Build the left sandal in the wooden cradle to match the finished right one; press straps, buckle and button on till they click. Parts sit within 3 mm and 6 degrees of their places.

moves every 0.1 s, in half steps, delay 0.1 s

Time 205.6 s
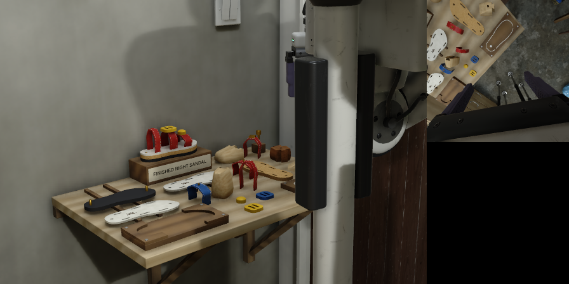C516 R554564559502600501600498506110e621522502

B501519500
B501512500
B500506500
hold
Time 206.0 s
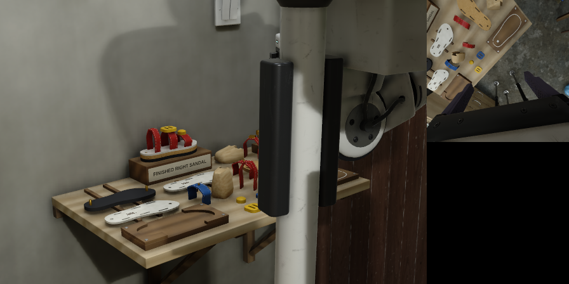C516 R549564557502600501600498506110e616522500

hold
hold
hold
R487504502503494500460
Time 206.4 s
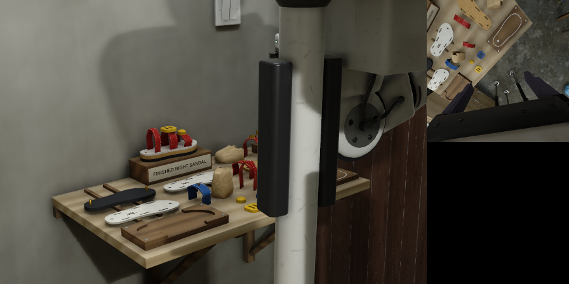C516 R549564557501600501600498506110e616522500

R476508502504486501460
R458514503507474501460
R446520506510468501460
R435524506511464503470
